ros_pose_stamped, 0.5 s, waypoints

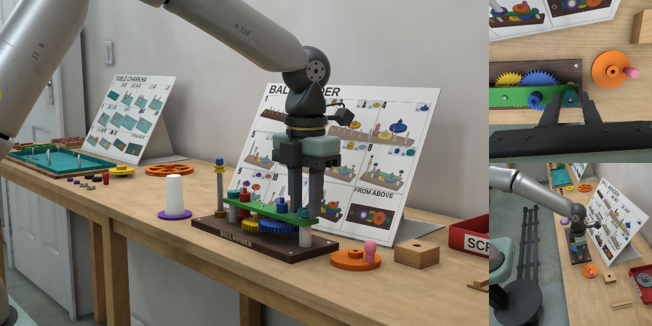R 564 -115 79, 0 0 -100, 7 -100 0, 32. Base. Camera -97 -842 328, 59 79 -17, 80 -60 -1
pose: {position: {x: 0.5643, y: -0.1146, z: 0.0795}, orientation: {x: -0.999, y: -0.037, z: -0.002, w: 0.002}}
gripper: {position: 0.0317}
base: {forward: 0.0000, left: 0.0000, turn_left: 0.000}

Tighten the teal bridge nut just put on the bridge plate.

pose: {position: {x: 0.5644, y: -0.1144, z: 0.0793}, orientation: {x: -0.810, y: -0.587, z: 0.003, w: 0.000}}
